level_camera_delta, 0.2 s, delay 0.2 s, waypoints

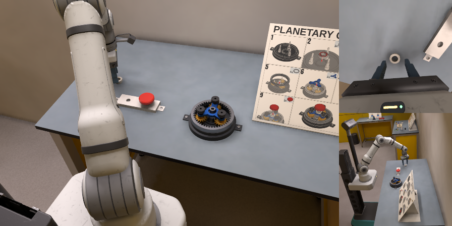R -257 672 908, 0 100 0, 16 0 -99, 52. Camera 710, -5 70 71, 100 7 0

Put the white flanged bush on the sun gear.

R500514500500500500500
